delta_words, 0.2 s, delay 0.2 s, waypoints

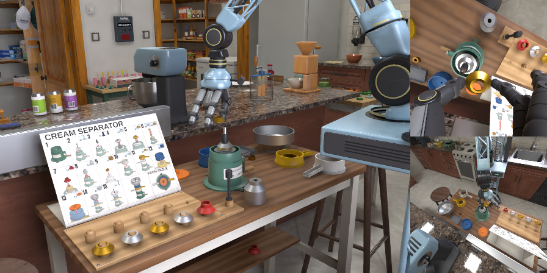R 33 321 1336, -3 100 -2, -53 -4 -85, 54, tips 0 -41 176, 30 113 166, 0 37 178, -30 113 166. Base. Camera 573, -1 28 96, 100 3 0

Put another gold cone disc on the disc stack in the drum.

R right 29 down 23 away 32 tipright 1 close 14t500502499i500500499m500496499r500500500 B500500500
